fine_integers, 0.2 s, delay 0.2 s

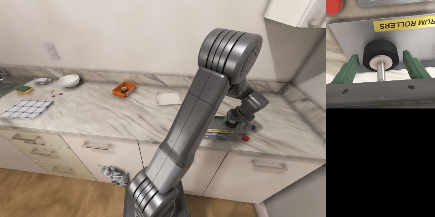R 380 -475 42, 37 -7 -93, 21 98 1, 78. Base. Camera -86 -14 600, 75 -10 -66, -13 -99 0
38012,-47478,4201,2975,27446,-496,7790,0,0,0

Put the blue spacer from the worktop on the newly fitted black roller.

37997,-47608,7024,2973,27445,-503,7790,-10,-20,0
